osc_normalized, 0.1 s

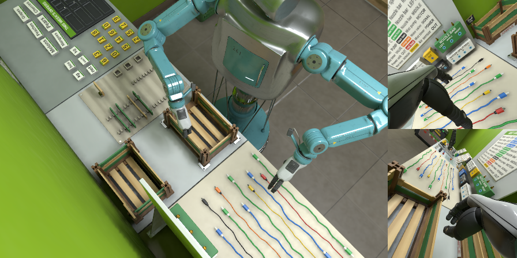R 475 -33 164, 7 0 -100, 53 85 4, 14, tips 15 32 124, 24 61 126, 6 61 126. L 407 389 219, 0 0 -100, -100 0 0, 96, tips 15 12 123, 21 -106 124, 4 -106 125. Base. Camera 868 335 1476, -30 -24 -92, -64 77 0

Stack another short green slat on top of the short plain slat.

[0.038, -0.123, -0.022, 0.009, 0.007, -0.113, 0.71, 0.000, 0.000, 0.000, 0.000, 0.000, 0.000, 0.000, 0.000, 0.000, 0.000, 0.000, 0.000, 0.000, 0.000, 0.000, -1.00, 0.000, 0.000, 0.000, 0.000, 0.000, 0.000, 0.000, 0.000, 0.000, 0.000, 0.000, 0.000]
